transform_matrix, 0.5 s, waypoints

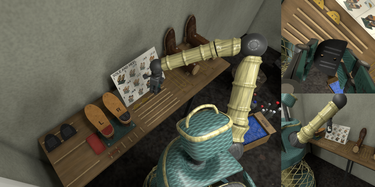R 594 -42 229, 0 0 -100, 70 -71 0, 48. Base. Camera -57 279 1299, 51 -17 -84, -35 -94 -3
matrix: 0.713 0.701 0.004 0.594 0.701 -0.713 0.004 -0.042 0.006 0.000 -1.000 0.229; gripper: 0.048
base: 0.000 0.000 0.000

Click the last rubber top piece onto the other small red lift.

matrix: 0.713 0.701 0.004 0.594 0.701 -0.713 0.004 -0.040 0.005 0.000 -1.000 0.229; gripper: 0.043
base: 0.000 0.000 0.128
